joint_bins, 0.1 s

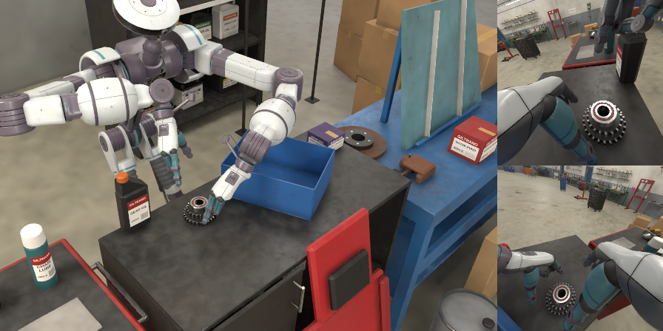R joints 143 61 -104 134 -110 94 -51, 611 -233 192, 24 25 -94, 62 -78 -5, 85, tips 21 -14 152, 22 129 153, 9 54 93. L joints 113 19 -89 84 108 -54 -3, 714 -187 62, -28 -12 -95, -39 92 0, 83, tips 22 14 152, 22 -124 154, 8 -55 93. Torso joints 471. Camera 1730 -1017 1217, -58 56 -60, 68 74 3

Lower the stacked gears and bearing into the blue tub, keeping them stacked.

131 128 124 128 127 128 129 183 128 128 128 128 128 128 128 128 128 128 128 128 128 128 128 128 179 128 128 128 128 128 128 128 128 128 128
